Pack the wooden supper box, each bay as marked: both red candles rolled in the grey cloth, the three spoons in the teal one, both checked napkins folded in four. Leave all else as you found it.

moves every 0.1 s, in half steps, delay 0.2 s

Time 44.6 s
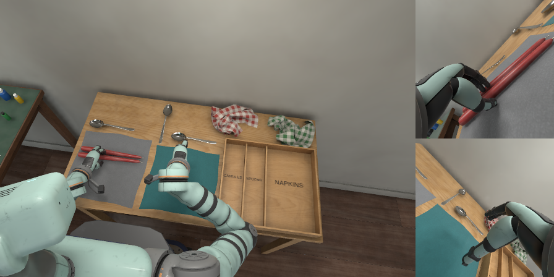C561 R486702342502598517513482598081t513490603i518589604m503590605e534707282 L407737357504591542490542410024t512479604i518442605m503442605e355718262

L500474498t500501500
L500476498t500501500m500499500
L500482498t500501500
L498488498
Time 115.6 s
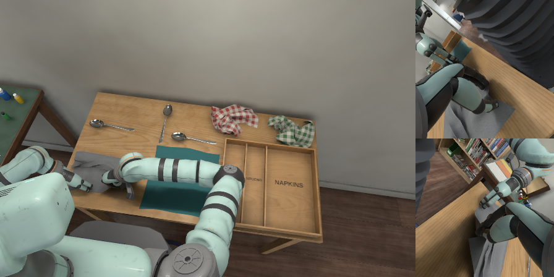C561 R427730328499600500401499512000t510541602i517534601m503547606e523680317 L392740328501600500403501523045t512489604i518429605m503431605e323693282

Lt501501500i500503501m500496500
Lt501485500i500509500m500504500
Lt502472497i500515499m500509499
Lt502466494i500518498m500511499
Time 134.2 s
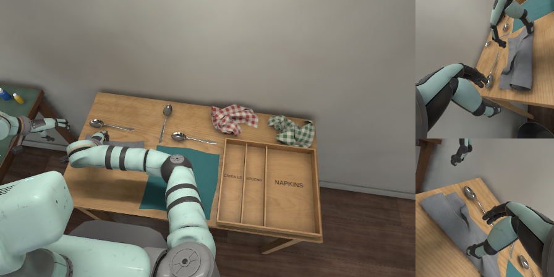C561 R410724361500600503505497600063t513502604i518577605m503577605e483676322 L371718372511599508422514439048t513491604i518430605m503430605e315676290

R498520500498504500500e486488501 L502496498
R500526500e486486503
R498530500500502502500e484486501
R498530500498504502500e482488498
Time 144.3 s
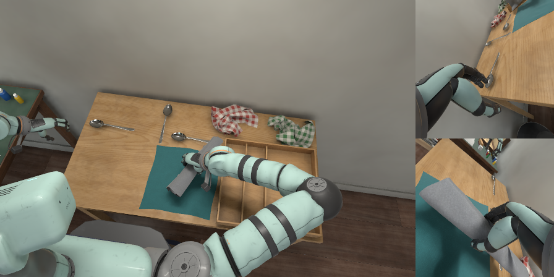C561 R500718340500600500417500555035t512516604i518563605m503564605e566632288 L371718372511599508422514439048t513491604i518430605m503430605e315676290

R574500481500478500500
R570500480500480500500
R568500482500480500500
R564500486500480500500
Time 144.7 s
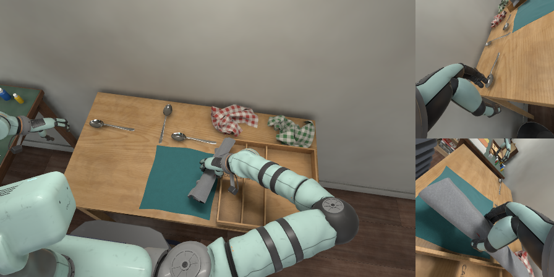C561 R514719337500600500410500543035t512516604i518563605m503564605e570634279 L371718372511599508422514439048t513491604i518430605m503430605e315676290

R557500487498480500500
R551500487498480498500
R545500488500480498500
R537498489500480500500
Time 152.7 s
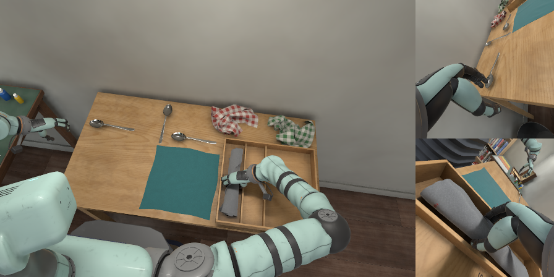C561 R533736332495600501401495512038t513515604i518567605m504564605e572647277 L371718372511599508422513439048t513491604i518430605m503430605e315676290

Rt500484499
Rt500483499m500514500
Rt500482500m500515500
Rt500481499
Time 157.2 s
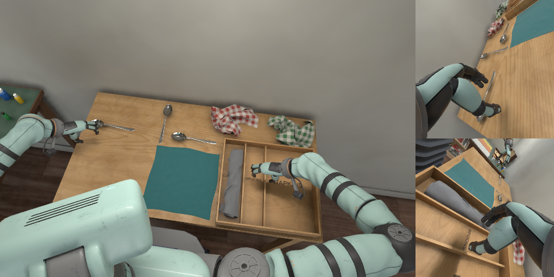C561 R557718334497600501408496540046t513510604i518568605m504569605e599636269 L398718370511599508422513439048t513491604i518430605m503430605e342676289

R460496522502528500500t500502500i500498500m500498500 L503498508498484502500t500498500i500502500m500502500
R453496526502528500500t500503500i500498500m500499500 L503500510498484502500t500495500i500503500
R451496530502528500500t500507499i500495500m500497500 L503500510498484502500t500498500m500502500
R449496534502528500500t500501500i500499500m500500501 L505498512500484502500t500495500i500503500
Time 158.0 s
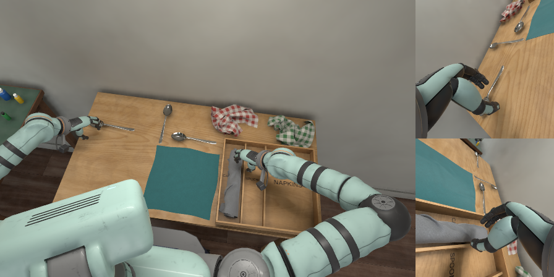C561 R537718347498600502432497574037t513515604i518564605m504566605e593633286 L400719376507599507439510422040t513486604i518434605m503433605e344677293

R442496541502530500500t500501500i500498500m500498500 L509498515500484502500t500495500i500503500m500502500
R442496541502530500500t500504500m500499500 L507500517500484502500t500502500i500499500m500502500
R442496539502530500500t500501500m500498500 L505502516498484502500t500501500i500501500
R442496539502530500500t500503500i500498500 L507502517498484500500m500502500
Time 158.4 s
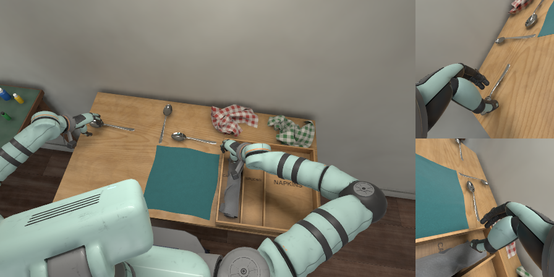C561 R524718356498600503450496587036t513515604i518563605m504564605e588642296 L402719380505600507448508415033t513482604i518437605m503435605e347679296

R444496539502530500500t500501500i500499500e451526554 L507500517500484500500t500499500i500501500m500502500
R449498536502528500500t500503500i500498500e447522551 L507500517500484502500t500496500i500502500m500501500
R453498534502528500500t500501500i500499500m500498500 L509500517500484502500t500499500i500501500m500501500
R457498532502530498500t500503500i500498500 L507502517500484502500t500497500i500502500m500502500
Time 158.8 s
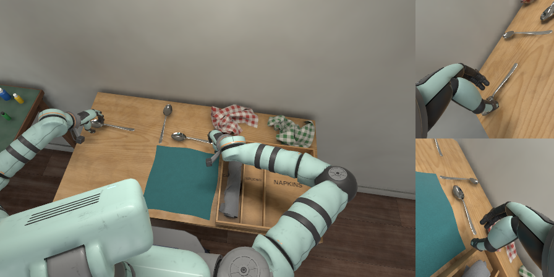C561 R511718365498600504470496595032t513518604i518562605m504562605e578648307 L403720384504600506459507409033t513483604i518438605m504438605e350681300

R461498531502530498500t499499500i500499500m500499500 L507504517498484502500t501491498i500506499m500504499
R463504529500524500500 L506508519498484502500t500501500i500501500m500501500
R465514529498520500500i500501500 L506514521498486502500
R467526529496518500500 L508518521496486502500t499505501i500497501
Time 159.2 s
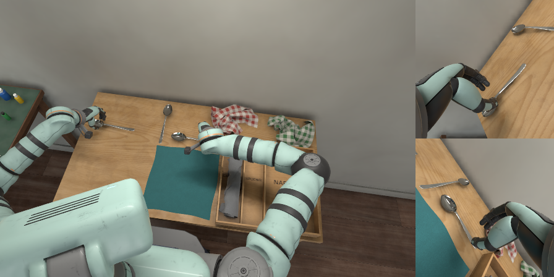C561 R501718373499600505491495600029t513519604i518560605m504561605e566652316 L404722388502600505471505404023t513477604i518442605m504440605e355684304

R469534527496518500500 L508522521496484502500
R476532522496518500500 L506520519496484502500
R482526516498518500500 L505516512498486502500
R491514507498512500500 L503508506500492500500
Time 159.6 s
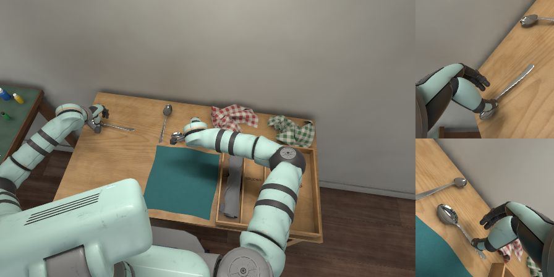C561 R494725380500600501506499600031t512518604i518561605m504561605e554658321 L405727393500600501482501402029t513482605i518439605m504439605e361687308

R500502498500504500500
R502498496
L502494496
hold
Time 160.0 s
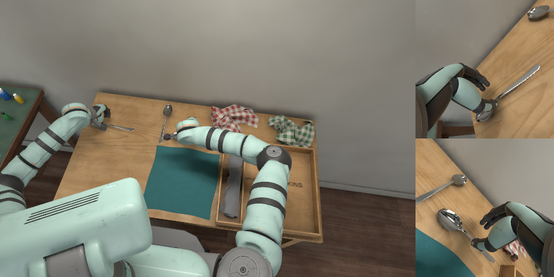C561 R492727382500600500513500599031t512518604i518561605m504561605e551660322 L406729395500600501487501401030t513482605i518439606m504439605e362688309

hold
hold
R504496498
hold
hold
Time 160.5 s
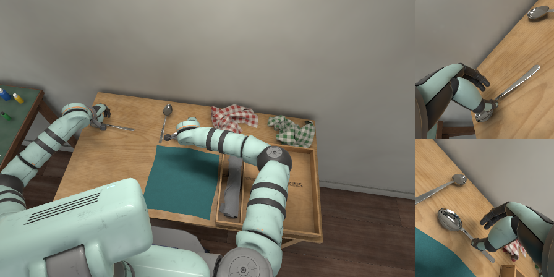C561 R493728382500600500513500599031t512518604i518561605m504561605e551660322 L406729395500600501487501401030t513482605i518439606m504439605e362688309

hold
R500504498t500502500i500499500m500499500 L500504498t500499500i500501500m500501500
R500512500t501506499i500497499m500498499 L500510500m500499500
R500518500t500501500i499500500m500499500e490508503 L500514500i500502500m500501500
R500520498t500504500i500498500m500498500 L502518500t500498500i500502500m500502500
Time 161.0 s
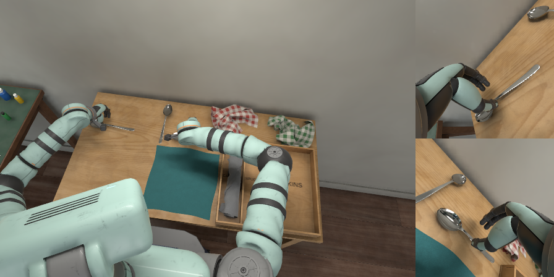C561 R493729382500600500513500599029t512518604i518561605m504560605e551661322 L406730395500600501487501401029t513482605i518440606m504440605e362688309

R500522500t500500501i500500501 L500520500t500495499i500503499m500502500
R500522500t500501500m500499500 L500520498500502500500t500498500i500502500m500502500
R500522498t500506499i500496500m500498500 L500520498t500497500i500503500
R500522498500502500500t500501500i500499500m499500500 L500516500t500495499i500504499
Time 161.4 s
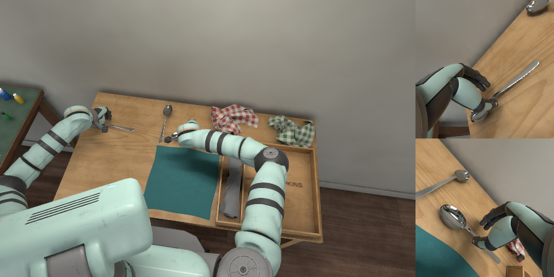C561 R492734382500600500513500599025t513521605i518559605m504558605e549663322 L405735395500600500487501401024t513479604i518442605m504441605e363690308

R500516498t500504499i500497499m500499500 L502512500t500499500i500501500
R500510500t500498500i500499500 L502510498t500501500i500499500m500501500
R500504498
Lm500501500
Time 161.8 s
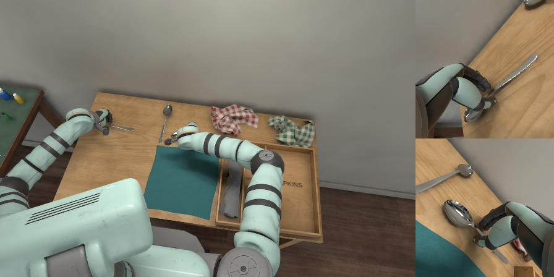C561 R492739383500600500514500599020t513525604i518557605m503557605e547666322 L405739396500600500486500401019t513476604i518445605m504442605e364692308

hold
R502498498
Rt500501500i500497500m500498500 Lt500498500i500502500m500502500
Rt500503500i500495500m500495500 Lt500496500i500504500m500505500
Ri500495500 Li500504500
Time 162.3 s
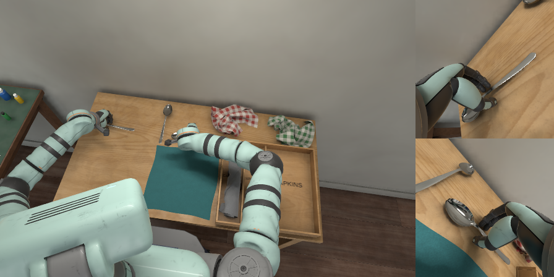C561 R492740383500600500513500599021t513523604i518556605m504557605e547667322 L405740396500600500486500401021t513477604i518444605m504443605e365692308

Rt500503500i500495500m500495500 Lt500496500i500504500m500505500
Rt500503500i500495500m500495500 Lt500496500i500505500m500505500
Ri500495500m500495500 Lm500505500
Rt500503501i500494500m500495500 Lt500496500i500505500m500505500
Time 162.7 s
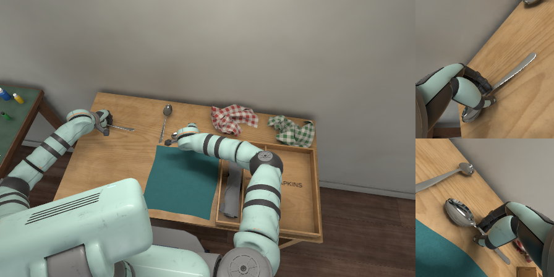C561 R492740383500600500513500599011t513526604i518550606m504551605e547667322 L405740396500600500486500401011t513473604i518449605m504449605e365692308

Rt500503501i500494500m500495500 Lt500496500i500505500m500505500
Rt500504500m500495500 Lt500496500i500505500m500505500
Rt500506500m500496500 Lt500496500i500505500m500504500
Rt500506500m500497500 Lt500496500
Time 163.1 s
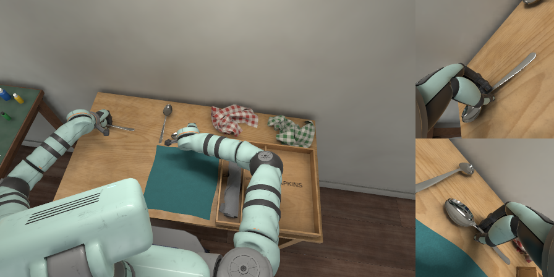C561 R492740383500600500513500599002t513529605i518544606m504545605e547667322 L405740396500600500486500401001t513469604i518454606m504455605e365692308

Rt500503499i500496499m500499499 Lt500498499i499502499m500500499
Rt500506497i499493497m500498498 Lt500495498i499505498m500501499
Rt501507497i499492497 Lt501493497i499505497m500502498
Ri499494498 Lm500502499
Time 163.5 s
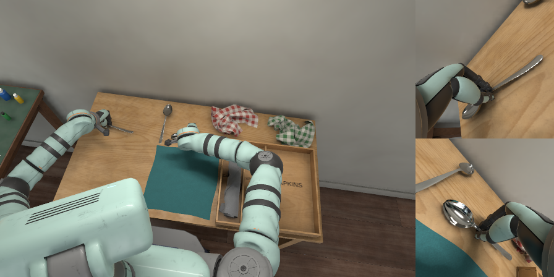C561 R492740383500600500513500599000t513532605i518542606m504543605e547667322 L405740396500600500486500401000t513467604i518456606m504457605e365692308

Rt501507498m500498500 Lt501494498i500505498m500502499
hold
Ri500494498
hold
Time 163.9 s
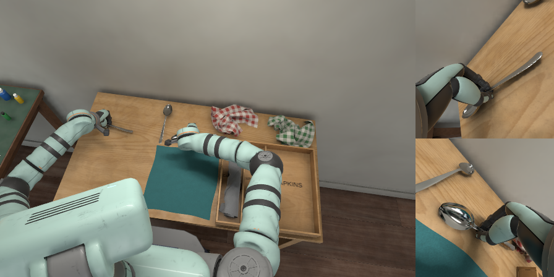C561 R492740383500600500513500599000t512533604i517540605m504541604e547667322 L405740396500600500486500401000t513465603i518458605m503458604e365692308

Rt502508498
hold
Rm500498499
Rt501508497i499494497
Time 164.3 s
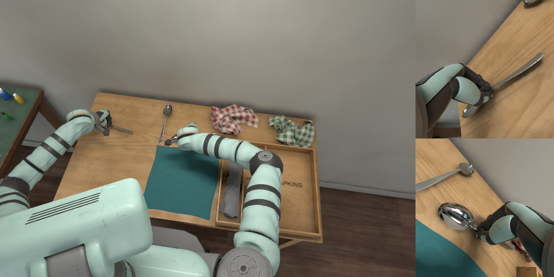C561 R492740383500600500513500599000t512533604i518540605m504541605e547667322 L405740396500600500486500401000t513465603i518458605m503458604e365692308

hold
hold
hold
hold
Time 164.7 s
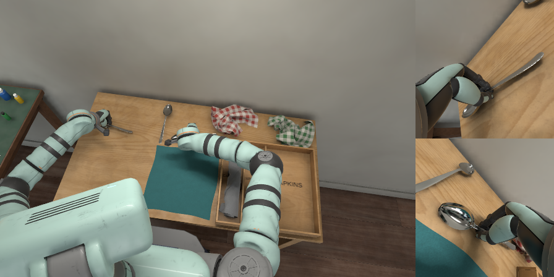C561 R492740383500600500513500599000t512534604i518540604m504540604e547667322 L405740396500600500486500401000t513465603i518458605m503458604e365692308

hold
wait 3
R500490496 L502488496
R501482494 L503482494
R501478494 L503478494
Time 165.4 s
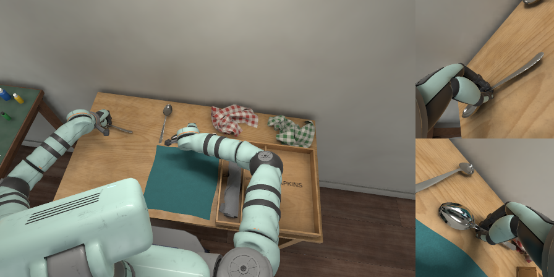C561 R492740383500600500513500599000t512534604i518540604m504540604e547667322 L405740396500600500486500401000t513465603i518458605m503458604e365692308

R499476492 L505474492
R499474492 L505472492t501497499i499502499m500501500
R501474492 L503474494t501499500i499501500m500500501
R501478494t501506498i499495498m500499500 L503478494
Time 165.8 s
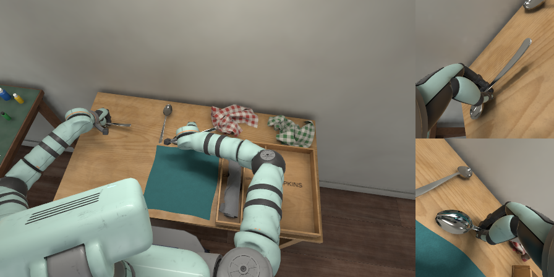C561 R491735381500600500513500599000t512534604i518540604m504540604e549664322 L406735395500600501486501401000t513465603i518458605m503458604e363690308

R500482496t501504499i499496499 L505482494i500502499
R500490496t501503499 Li500503499
Lt500497499m500501499
hold
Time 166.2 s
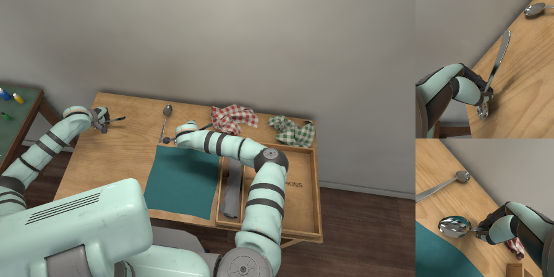C561 R491731381500600500514500599000t512534604i518540605m503540605e550662322 L406731394500600501486501401000t513466604i518457605m503458605e362689308

hold
R500492496 L500492498
R500488496 L502488496
R500486496e500488502 L502486496
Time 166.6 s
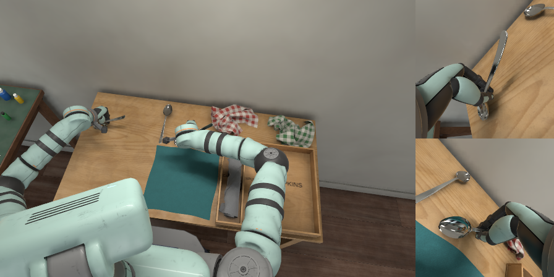C561 R491731381500600500513500599000t512533604i518540605m503540605e550662322 L406731394500600500486500401000t512466604i518458605m503458605e362689308

R500486496 L502486496
R500488496 L502486496
R502490496 L502488496
R502492496
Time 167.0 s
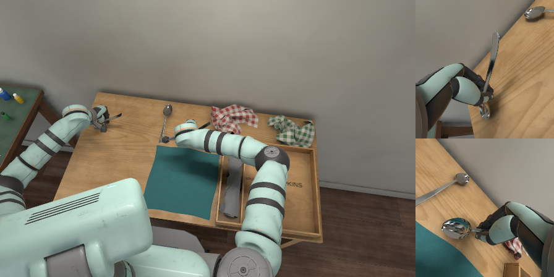C561 R491729380500600500513500599000t512533604i518540605m503540605e550660323 L406729394500600501486501401000t512466604i518458605m503458605e362688308

hold
hold
R502500498 L500500498
R502506498 L502504498
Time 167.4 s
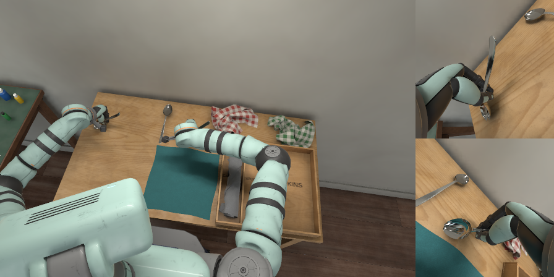C561 R491728380500600500514500599000t512533604i518540605m503540605e550660323 L406728393500600500486500401000t512466604i518458605m503458605e361688308

R502510498 L504508496
R504512498 L504512496
R504512498 L504514498
R504514500 L504514498
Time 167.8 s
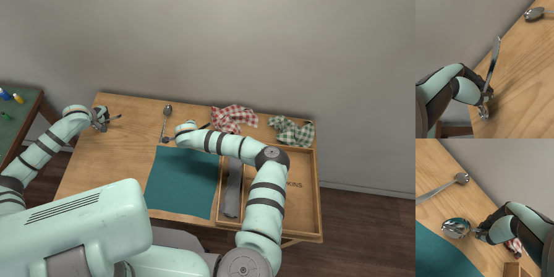C561 R491730380500600500513500599000t512533604i518540605m503540605e550661322 L407730393500600500486500401000t512466604i518458605m503458605e362689308

R504516500 L504514496
R502516498 L504516496
R502516498 L504514498
R504514498 L504514498
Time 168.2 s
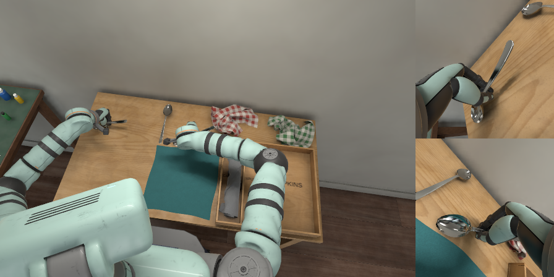C561 R492735381500600500513500599000t512533604i518540605m503540605e549664322 L407735393500600500486500401000t512466604i518458605m503458605e363691308

R504512498 L504512498
R504512498 L504510498
R502508498t501505499 L502508498
R502504498 L502506498
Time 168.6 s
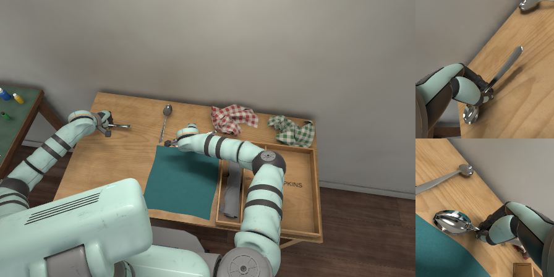C561 R492738381500600500514500599000t512533604i518540605m503540605e549666321 L408738394500600500486500401000t512466604i518458605m503458605e365692307

R502502498
Rt502506499
hold
Rt502506498i499496498
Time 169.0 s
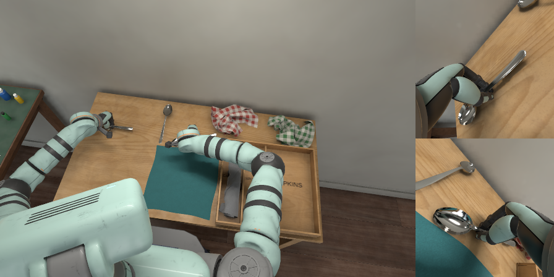C561 R492740381500600500514500599000t512533604i518540605m503540605e548667321 L408740394500600500486500401000t512466604i518458605m503458605e365693307

Rt501505499i499496499 Li500502499
Rt500501500i500499500 Lt501501500i500498500m500496501
Rt500499500i501500500m500501500 Lt501508501i500490501m500492501
Rt500498500i500501500 Lt500513501i501487501m500489500
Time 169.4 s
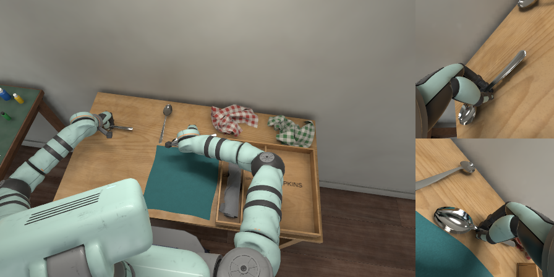C561 R492740381500600500513500599000t512533605i518540605m503540605e548667321 L408740394500600500486500401000t512466604i518457605m503458605e365693307

Rt500498500i500502501m500503500 Li500488500m500489500
Rt500497500i500503501m500503500 Lt500507500i500491499m500491500
Rt501494500i501508501m500507500 Li499496499
Rt501488499i500514500m500511500 Li500498500m500497500
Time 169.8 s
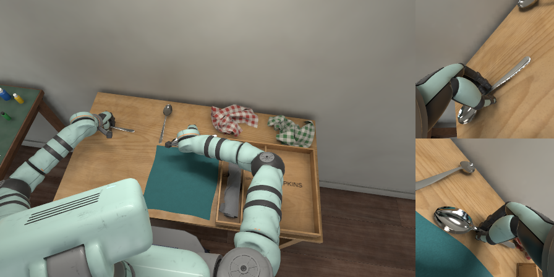C561 R492740381500600500514500599000t511531605i518540605m503542605e548667321 L408740394500600500486500401018t512477605i518445606m503447605e365693307

Rt502484499i500516500m500512500
Rt501488499i500512500m500510501
Rt500498500i499508499
Rt500504500
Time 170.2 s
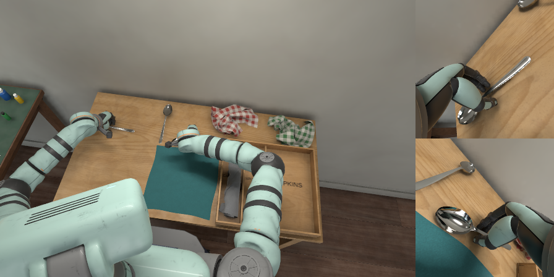C561 R492740381500600500514500599022t513519604i518553606m503553605e548667321 L408740394500600500486500401023t513479605i518442605m503443605e365693307

Rm500501500
hold
hold
Ri500499501
